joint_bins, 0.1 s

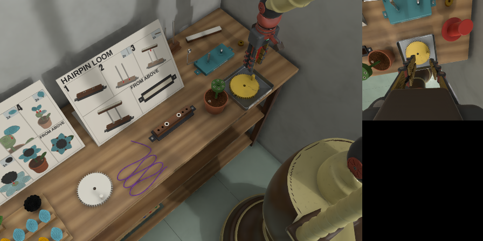R joints 7 15 32 96 0 37 -11, 564 -63 146, 0 0 -100, 7 -100 0, 41. Torso joints 261. Base. Camera -13 569 1145, 42 -24 -87, -47 -88 1

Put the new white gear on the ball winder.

121 123 126 131 128 133 134 157 128 128 128 128
